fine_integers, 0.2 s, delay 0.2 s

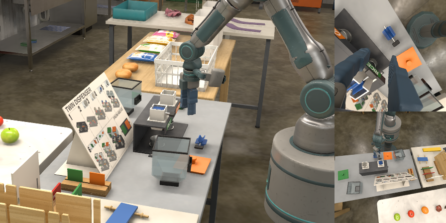R 521 -126 173, -4 -2 -100, -72 70 2, 50. Base. Camera -29 1536 888, 34 -86 -38, -92 -38 4
52053,-12629,17302,12054,-28501,12,4984,0,0,0

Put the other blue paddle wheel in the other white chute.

46770,-13951,9708,21794,-22748,-73,4984,-5,10,1
